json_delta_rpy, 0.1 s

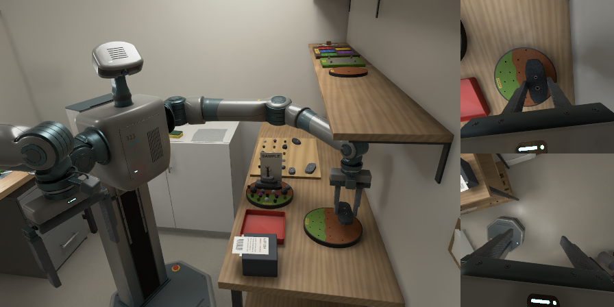R 433 -444 321, 0 0 -100, 0 -100 0, 128. L 790 296 80, 0 0 -100, 94 34 0, 53. Base. Camera 975 -660 780, -52 73 -44, 83 55 -6

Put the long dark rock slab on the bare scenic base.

{"left": {"position": {"x": 0.2, "y": -0.2, "z": -2.4}, "grip": 0.37}}
